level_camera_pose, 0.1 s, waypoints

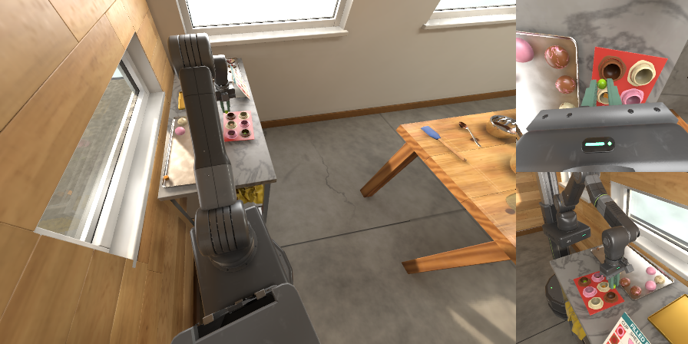R -172 612 824, -1 100 0, 94 1 34, 18. Base. Camera 692, 0 83 56, 100 0 0
R457653456499600500594501534018 B500500500

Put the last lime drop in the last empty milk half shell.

R462656459500600500594500534015 B500501500
